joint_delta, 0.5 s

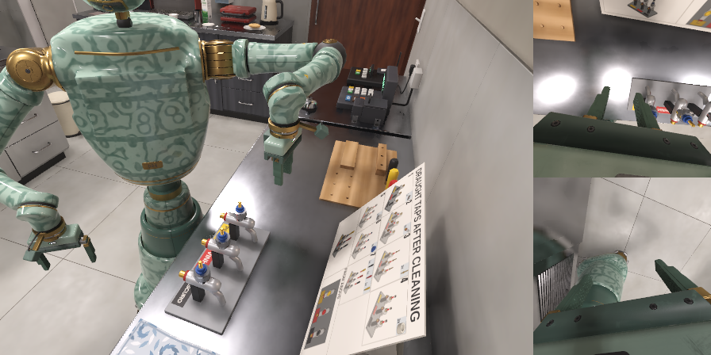R joints 18 47 -45 116 77 -109 84, 327 -250 822, 0 0 -100, 0 -100 0, 110. L joints 111 69 -103 117 130 -111 132, 402 340 1094, 0 5 -100, 76 -65 -3, 42. Torso joints 391. Base. Camera 987 142 1561, -76 20 -61, 24 97 2

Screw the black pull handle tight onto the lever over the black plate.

R500500500500500499501500 L473673518444471475317500 B500500500
